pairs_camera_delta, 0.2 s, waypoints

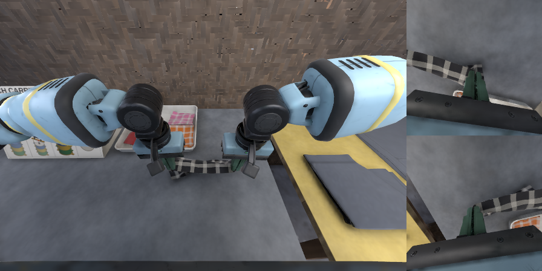R 97 91 405, -7 66 74, -100 -5 -5, 2. L -98 89 407, 7 67 74, -100 5 5, 2. Base. Head 0 46. Camera 1305, 0 -70 -72

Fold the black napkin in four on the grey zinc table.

R: position x=+0 y=+1 z=+0 grip=+3 | L: position x=+0 y=+2 z=-1 rotation rx=+0.0 ry=+0.0 rz=+0.0 grip=+3 | base forward=+0 left=+0 turn_left=+0.0
